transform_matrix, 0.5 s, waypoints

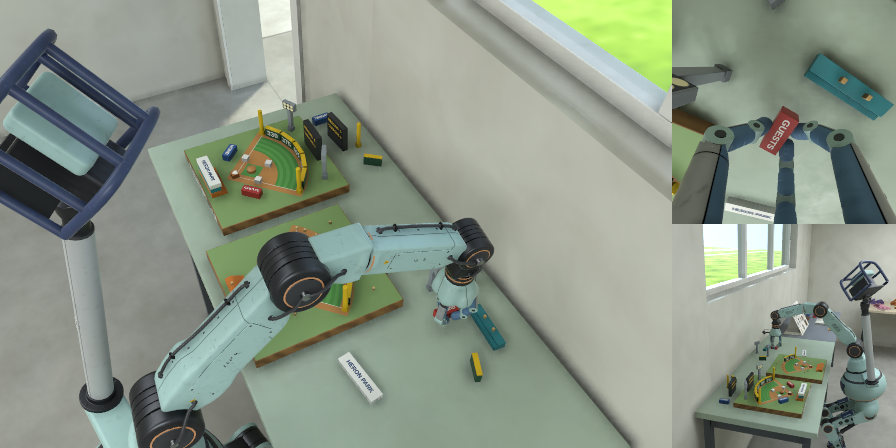R 563 -132 47, 2 6 -100, -27 -96 -6, 19, tips 0 -24 147, 11 10 144, -10 10 144. Base. Camera -77 -582 1154, 41 54 -74, 79 -61 -1
matrix: 0.963 -0.269 0.021 0.563 -0.270 -0.961 0.057 -0.132 0.005 -0.061 -0.998 0.047; gripper: 0.019; thumb: 0.000 -0.024 0.147; index: 0.011 0.010 0.144; middle: -0.010 0.010 0.144
base: 0.000 0.000 0.000

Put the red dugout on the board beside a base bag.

matrix: 0.971 0.240 0.003 0.508 0.239 -0.970 0.037 -0.084 0.012 -0.035 -0.999 0.139; gripper: 0.004; thumb: 0.000 -0.014 0.143; index: 0.009 0.005 0.142; middle: -0.006 0.004 0.142
